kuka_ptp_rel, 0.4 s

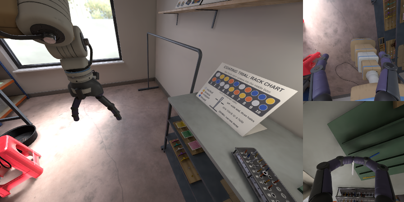R joints -29 112 -21 61 -42 47 -86, 245 -715 866, 8 9 -99, -98 19 -6, 0, tips 0 -9 130, 0 8 130. L joints 140 14 -121 92 -72 45 -107, 399 177 1058, 0 0 -100, 0 -100 0, 126, tips 0 75 146, 0 -74 147. Torso joints 451. Base. Head -2 36. Camera 112 -6 1336, 81 -2 -59, -3 -100 0

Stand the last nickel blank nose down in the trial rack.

R: PTP_REL {A1 39.38, A2 -6.02, A3 -16.68, A4 10.71, A5 -16.91, A6 -7.56, A7 19.36}
L: PTP_REL {A1 0.15, A2 -0.06, A3 -0.09, A4 -0.22, A5 -0.10, A6 0.22, A7 -0.24}
SET_torso({t1 -1.3})
